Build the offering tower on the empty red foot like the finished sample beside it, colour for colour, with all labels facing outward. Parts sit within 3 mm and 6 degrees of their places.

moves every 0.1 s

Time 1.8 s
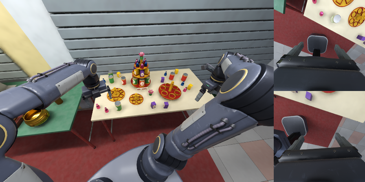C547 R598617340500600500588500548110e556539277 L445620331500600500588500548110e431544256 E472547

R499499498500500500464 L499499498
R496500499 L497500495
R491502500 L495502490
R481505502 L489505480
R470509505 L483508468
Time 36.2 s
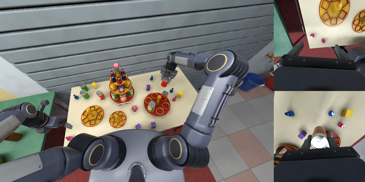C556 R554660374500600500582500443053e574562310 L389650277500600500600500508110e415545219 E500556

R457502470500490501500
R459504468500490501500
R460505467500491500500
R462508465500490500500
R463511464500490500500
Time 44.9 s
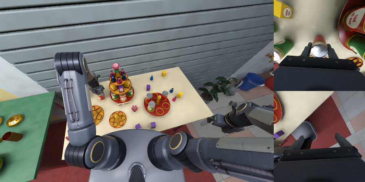C556 R609651280500600500595500469110e572536239 L416689358500600500597500477052e436567316 E500556

L499486499
L500476499
L500469499
L500471499
L500481499
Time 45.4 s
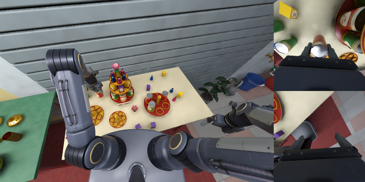C556 R609651280500600500595500469110e572536240 L416677357500600500597500477052e437560311 E500556

L500491499
hold
hold
hold
L501493498
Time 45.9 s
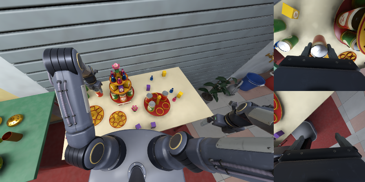C556 R609651280500600500595500469110e572536239 L416675357500600500597500477052e438559309 E500556

L504487496
L512479489
L520475481
L530475474
L538479470
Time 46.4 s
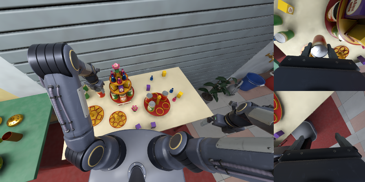C556 R609651280500600500595500469110e572536240 L427664349500600500597500477052e442549300 E500556

L542483469500500500500e522479471
L543486471
L545489472500499500500
L547492472500496500500
L548493472500491500500
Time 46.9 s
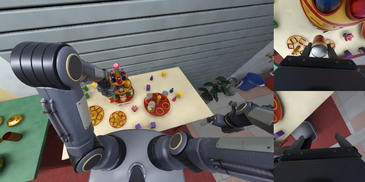C556 R609651280500600500595500469110e572536240 L452658334500600501598501481052e453540285 E500556

L547494474500488500500
L549496475500486500500
L549497477500486499500
L550498478499486499500
L549499479499486500500e534503480
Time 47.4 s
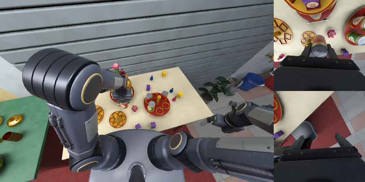C556 R609651280500600500595500469110e572536240 L479657322499600500600501507052e468538274 E500556

R499499499 L550500480500486500500e536506478
L551500481501486499500
L552501482500486499500
L551502484500486499500
L551503487500486499500
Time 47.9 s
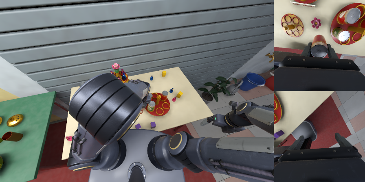C556 R608651280500600500595500469110e571536240 L506658313499600500595500532052e487542263 E500556

L552504489500486500500
L552505493500486500500
L552507498500486499500e534524491
L549511506500486499500
L547514515500486499500
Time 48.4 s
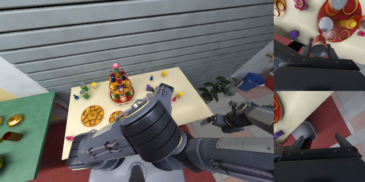C556 R608651280500600500595500469110e571536240 L532662312499600500584501554052e505555257 E500556

L537519523500487499500
L526524526501488499500
L513524519501493499500
L505521511
L500517504
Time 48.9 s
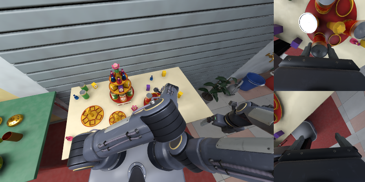C556 R608651280500600500595500469110e571536239 L545675322500600500574500567052e516568266 E500556

L499514501500500500500
L499512500
L499510500
L498506499
hold
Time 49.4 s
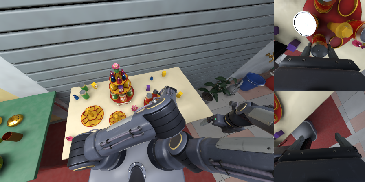C556 R608651280500600500595500469110e571536240 L545681322500600500574500567052e517572269 E500556

hold
hold
L499500499500500500511
hold
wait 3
L499499500
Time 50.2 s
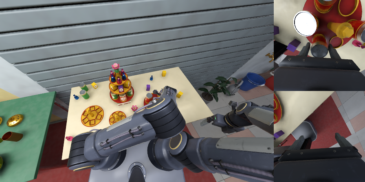C556 R608651280500600500595500469110e571536240 L545681322500600500574500567063e517572268 E500556

L499495500
L499490500
L499481499
L499473499500501500500
L492471500500503500500e491484492
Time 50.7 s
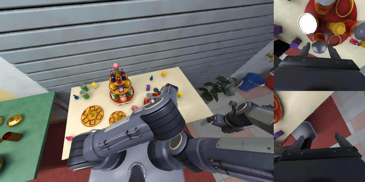C556 R608651280500600500595500469110e571536240 L545673322500600500575500567063e515568267 E500556

L480474503500505500500e487481495
L465481505500507500511e481478501
L454488507500509500500e477477507
L447493507500510500500e475478511
L445497507500511500500e474480514
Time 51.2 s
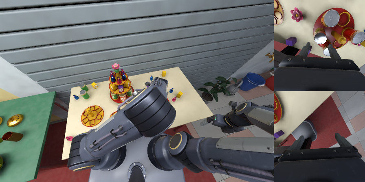C556 R608651280500600500595500469110e571536240 L529665325500600500582500557064e504556268 E500556

L444500507500511500500
L445501507500511501500
L443502508500511501500
L445504507500511500500
L444505506500511500500
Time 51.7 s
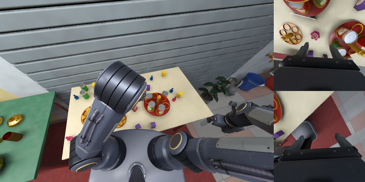C556 R608651280500600500595500469110e571536240 L496666329500600500593500537074e488548278 E500556

L445505506500510501500
L445506506500510501500e470496519
L445507506500511500500e468498520
L445507507500511500500
L444507508500511500500
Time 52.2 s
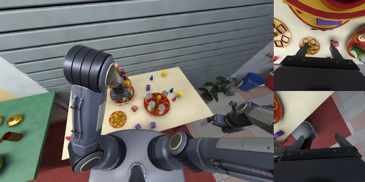C556 R608651280500600500595500469110e571536240 L469669332500600500598500519074e469545289 E500556

L445507510500511500500
L447507512501511501500
L447506515501511501500
L449505518500510500500
L449504521500510500500
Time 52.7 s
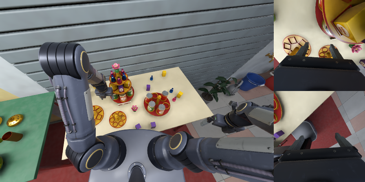C556 R608651280500600500595500469110e572536240 L438673340500600500600500497074e449548299 E500556

L449503523500511500500
L450502525500511501500e473515516
L453502526501511501500e476516515
L452501528501511500500e475519515
L452501528500510500500
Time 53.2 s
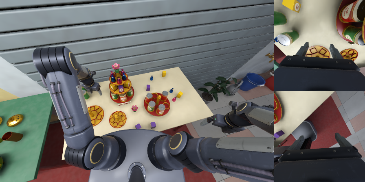C556 R608651280500600500595500469110e572536240 L411674353500600500597500477074e434557307 E500556

L452500529500510500500
L454500529501511500500
L453499530501511500500
L455499530501511500500
L457499529501509501500
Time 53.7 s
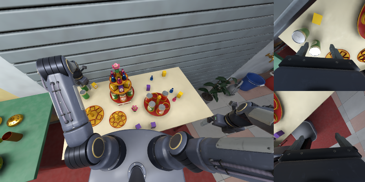C556 R609650280500600500595500469110e572536239 L386675369501600500590499457074e419572314 E500556

L461499527500506501500
L469499522
L480499514501501500500
L490499507
hold
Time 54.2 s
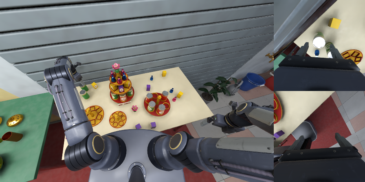C556 R609650280500600500595500469110e572536239 L371675379500600500588500452074e411587318 E500556

hold
L500498500
hold
hold
L500503499500501500500
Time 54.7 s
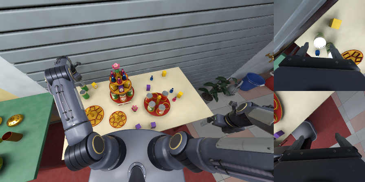C556 R609650280500600500595500469110e572536239 L371675379500600500588500452074e411587318 E500556

L500508499500502500500
L501516499500503500500
L501521499500504500500
L501523499500504500500
L500521500501504500500
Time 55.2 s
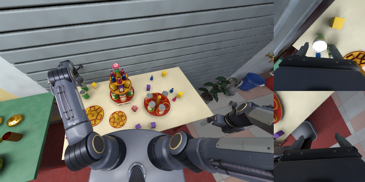C556 R609650280500600500595500469110e572536239 L371683379500600500585500447074e410592320 E500556

L500517499501503501500
L500510499500502501500
L501505499
hold
hold
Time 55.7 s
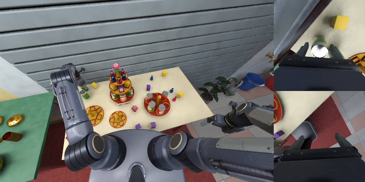C556 R609650280500600500595500469110e572536239 L371689379499600500583500444074e410595321 E500556

L500498499500500500473
hold
hold
hold
hold
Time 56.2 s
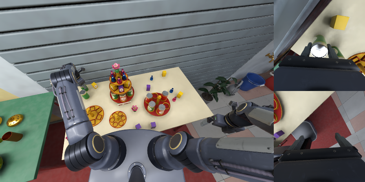C556 R609650280500600500595500469110e572536239 L371689379500600500583500444053e410595321 E500556

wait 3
L500493499
L500486499
L501475500501500499500
L501468499
L500470499
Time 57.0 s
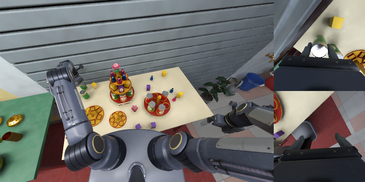C556 R609650280500600500595500469110e572536239 L371680379500600501583500444053e410589319 E500556

L500480499
L501491500
hold
hold
hold
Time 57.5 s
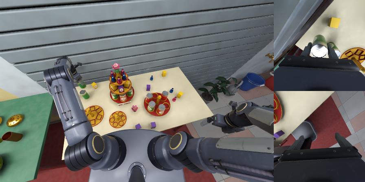C556 R609650280500600500595500469110e572536239 L371675380500600500583500444053e410587318 E500556

L501492498
L503485497
L510474492500501500500
L519468486499502500500e516466490
L530466480499503501500
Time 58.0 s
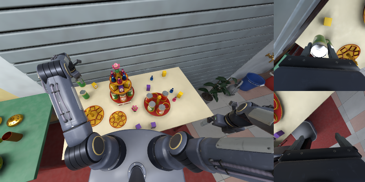C556 R609650280500600500595500469110e572536239 L377664376500600500582500443053e414577315 E500556

L538471476500503500500
L544475472500504500500
L544480471499504500500
L546483471499504500500
L546486472500504500500
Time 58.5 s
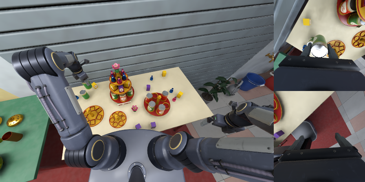C556 R609650280500600500595500469110e572536239 L401653361500600500578500437053e426554301 E500556

L548488472500504499500
L548490472499504499500
L549491473499504500500
L551491474500504500500
L551492475500504500500e516486479
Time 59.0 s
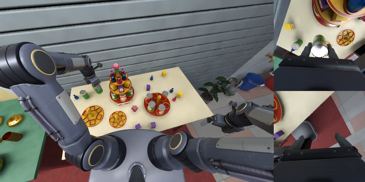C556 R609651280500600500595500469110e572536240 L428648348500600500573500432053e434543287 E500556

L552493477500504499500
L552494479500504499500
L552495482500503500500
L554495485500504500500
L555496489499504500500
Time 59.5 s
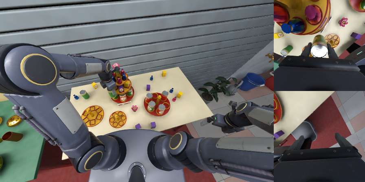C556 R608651280500600500595500469110e572536240 L457646339500600500568501426053e442538280 E500556

L555497494499504500500
L556497499500504499500
L554497504500504499500e530504508
L555497508500504499500
L554496512500504500500
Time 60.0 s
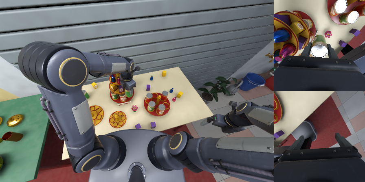C556 R608651280500600500595500469110e571536240 L486645341500600499562500422053e457540284 E500556

L552496515501504500500
L553496517501504499500
L552495518500504499500
L553497518500504499500
L551501517501503500500
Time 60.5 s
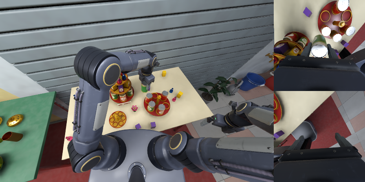C556 R608651280500600500595500469110e571536240 L515644351500600499556500417053e473549293 E500556

L549508516501504500500
L546517515500504499500
L539531513500503499500
L529541511501503499500e529536515
L518546507
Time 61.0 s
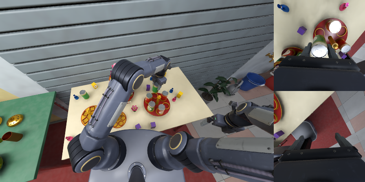C556 R608651280500600500595500469110e571536239 L536659359500600500551500414053e490566302 E500556

L509546503
L503537501
L500527500
L499519499500500500500
L498516499
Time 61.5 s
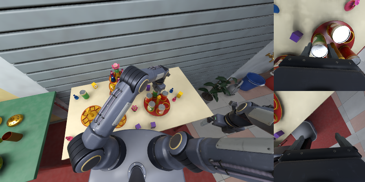C556 R608650280500600500595500469110e571536239 L538676359500600500551500414053e496577307 E500556

L499513500
L499511499
L499505499
hold
hold
L499499499500500500510
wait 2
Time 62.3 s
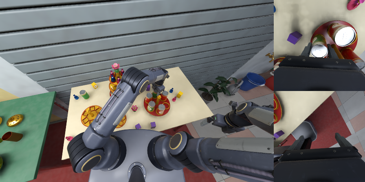C556 R608650280500600500595500469110e571536239 L538680359500600500551500414053e496580308 E500556

hold
hold
hold
L499496499
L499491499
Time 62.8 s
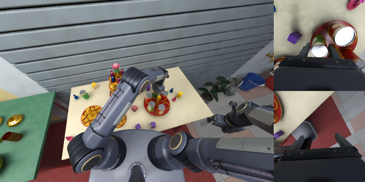C556 R608650280500600500595500469110e571536239 L538680359500600500551500414063e496579308 E500556

L499481499
L499468499
L495458497501500500500
L488452495
L478453492500500500511
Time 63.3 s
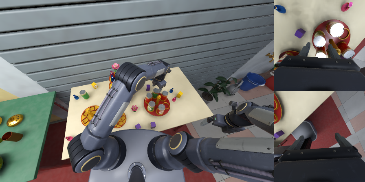C556 R608651280500600500595500469110e571536239 L536662358500600501551501414063e492569303 E500556

L468459489
L460466486
L456474483
L452480482e468469480
L449485482e468473481
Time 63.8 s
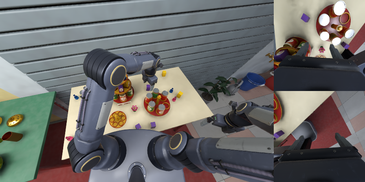C556 R608651280500600500595500469110e571536239 L515646351500600500551500414074e475550294 E500556

L449490482e467478482
L449494482
L449496481
L448498481500500500500
L448502481
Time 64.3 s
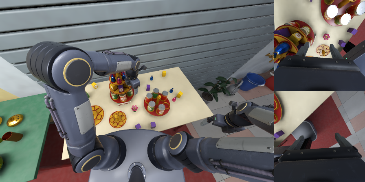C556 R608651280500600500595500469110e571536240 L488643341500600501551500414074e457540284 E500556

L449506482
L450510484
L450514487
L451517494
L450518502
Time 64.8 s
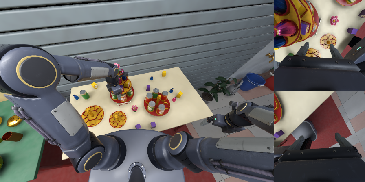C556 R608651280500600500595500469110e572536240 L461649334501600500551500414074e442538279 E500556

L450516509e489505511
L449514513
L449511516
L449508517
L448506517
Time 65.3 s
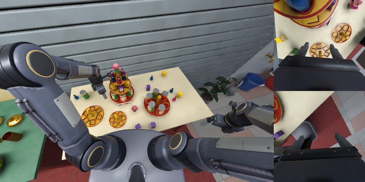C556 R608651280500600500595500469110e572536240 L434657341501600500551500414074e434542286 E500556

L449505517
L449505516
L449506516
L449507517
L450508517
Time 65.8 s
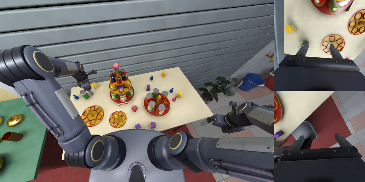C556 R609651280500600500595500469110e572536240 L407660350500600500551500414074e424549294 E500556

L451511516
L452514516
L457518514
L466522511e486526519
L476523507
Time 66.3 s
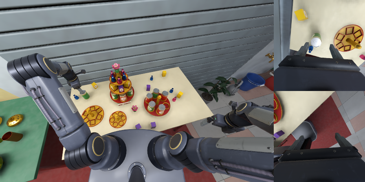C556 R609651280500600500595500469110e572536240 L383669358501600500551499414074e414563304 E500556

L488518503
L496510501
L500503499
L501500499
hold
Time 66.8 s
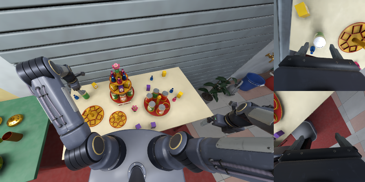C556 R609651280500600500595500469110e572536240 L380675359500600500551500414074e412567307 E500556

hold
hold
hold
L501499499
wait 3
L500503500
